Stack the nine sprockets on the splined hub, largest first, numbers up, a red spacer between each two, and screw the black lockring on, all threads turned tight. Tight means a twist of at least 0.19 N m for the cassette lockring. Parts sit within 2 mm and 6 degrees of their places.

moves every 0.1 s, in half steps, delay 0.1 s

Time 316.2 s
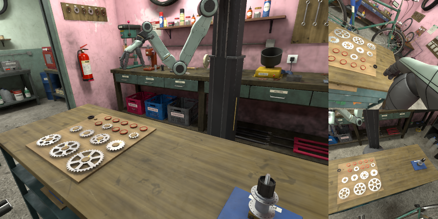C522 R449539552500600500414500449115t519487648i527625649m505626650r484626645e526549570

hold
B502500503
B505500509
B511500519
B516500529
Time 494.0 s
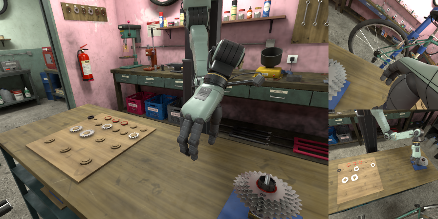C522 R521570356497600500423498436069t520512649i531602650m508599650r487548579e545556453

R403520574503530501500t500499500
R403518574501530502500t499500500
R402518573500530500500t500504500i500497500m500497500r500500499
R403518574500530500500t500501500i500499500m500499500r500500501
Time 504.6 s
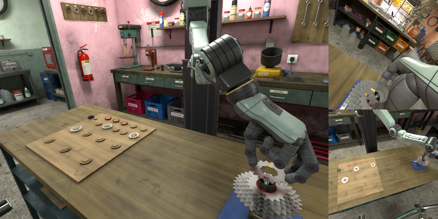C522 R557568329500600499575499434052t519521649i531590650m508595650r487551568e538527430

R500500500
R501500497
R501504497501502502500
R502512499504502502500
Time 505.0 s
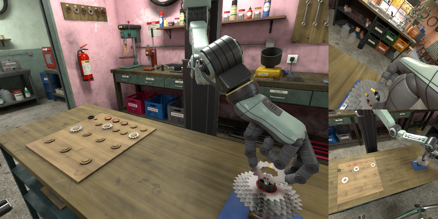C522 R557568329500600499575499433052t519521649i531590650m508595650r487551568e538527430

R503520498508502504500
R504524495509502506500
R502518496506502505500
R502512499504502502500
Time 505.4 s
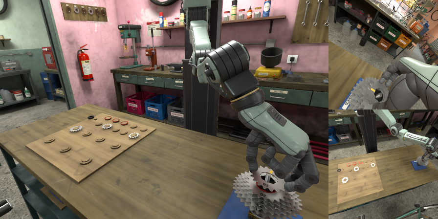C522 R557572328497600505574506432052t519521649i531590650m508595650r487551568e539523428

R500506500
R498502501
R497500502
R495500503497500499500
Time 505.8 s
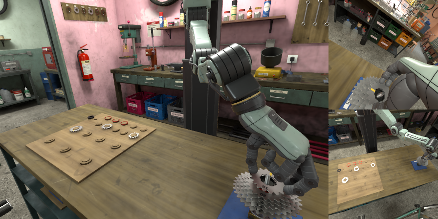C522 R557574329496600506573507432052t519521649i531590650m508595650r487551568e540522427

R495502503495500496500
R496502505495500493500
R496504505494500492500
R497504502493500493500
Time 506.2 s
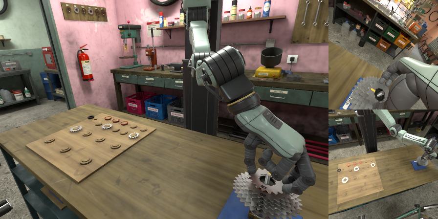C522 R557574329499600502573502432052t519521649i531591650m508595650r487551568e539526429

R498504501497498495500
R502502499499496498500
R502504499
hold
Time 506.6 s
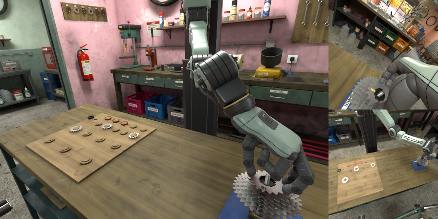C522 R557575329502600499574498433052t519521649i531591650m508595650r487551568e538528431

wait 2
R500498500
R500500500
R500504500
R500508500
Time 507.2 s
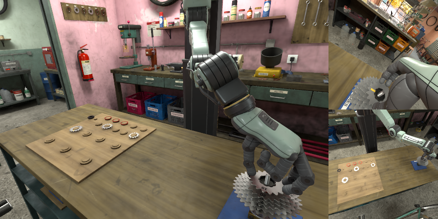C522 R557575329502600499574498433052t520521649i531590650m508595650r487551568e538528431

R500510500
R500508500
R500504500
hold
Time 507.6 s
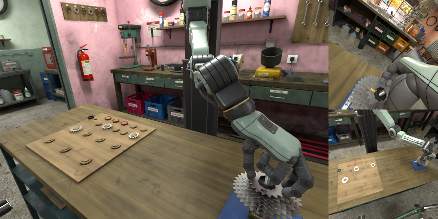C522 R557577329502600500574498433052t520521649i531590650m508595650r487551568e538528431

hold
R500500500t501510499i499494499r500501500
Rt500505499i500498499m500498499r500500503
Rt500497500i500504500m500502500r500499508
Rt500493500i500508500m500504500r500500508
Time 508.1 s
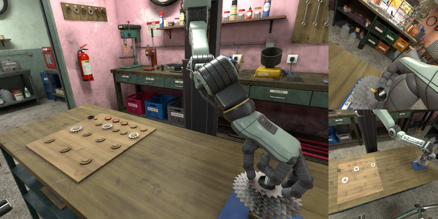C522 R557577329502600500574498433052t520521649i531590650m508595650r487551568e538528431

Rt500492500i500508500r500498508
Rt500492500
Rt500497500r500498503
hold
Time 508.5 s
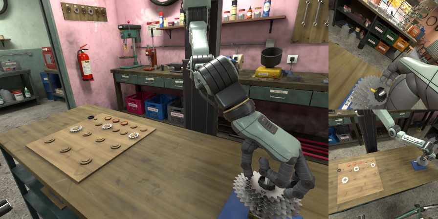C522 R557577329502600499574498433066t519514649i531598650m508599650r487549578e538528431

R500498500t500501500r500500501
R500488500
R500476500
R500464500
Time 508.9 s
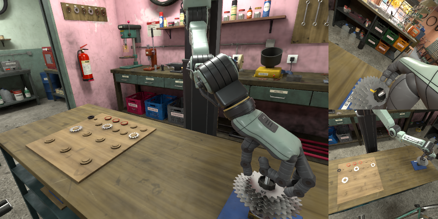C522 R557575329502600499574498433067t519513649i531599650m508599650r487548580e538528431

R501460502
R500464500
R500476500
hold
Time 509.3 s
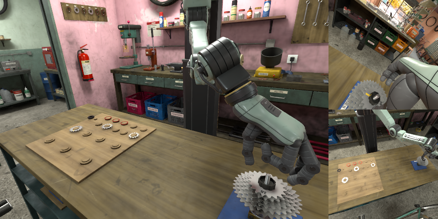C522 R557567329502600499574498433066t519513649i531599650m508599650r487548580e538527430

hold
hold
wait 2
R499500503
hold
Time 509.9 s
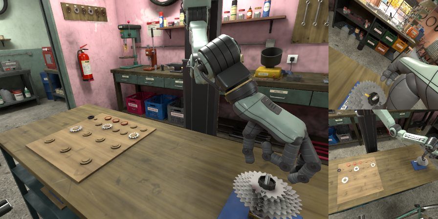C522 R557567329502600499574498433066t519513649i531599650m508599650r487548580e538526430

hold
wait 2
Rt500496501i498505501m499491497
Rt500488501i495514501m498470483
Rt500480500i493520500m499458461
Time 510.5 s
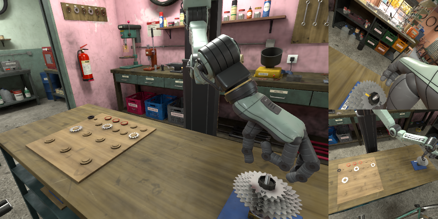C522 R557567329502600499574498433067t519512649i530600650m508597649r487548580e538527430

Rt500479498i493516499m501469453
Ri493511497m502485461
Ri496505498m501496480
Rm500498492
